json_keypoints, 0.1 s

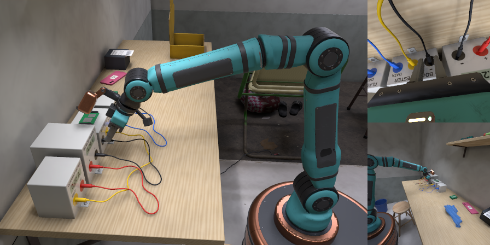R 807 239 67, 49 10 -87, -21 98 0, 25. Camera 352 983 675, 21 -81 -55, -96 -26 1
{"arm": {"points": [747.8, 226.3, 170.6, 811.2, 216.8, 66.7, 801.8, 260.9, 66.7]}}

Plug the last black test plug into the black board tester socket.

{"arm": {"points": [719.8, 221.2, 206.3, 787.1, 191.9, 102.2, 769.4, 275.2, 102.2]}}
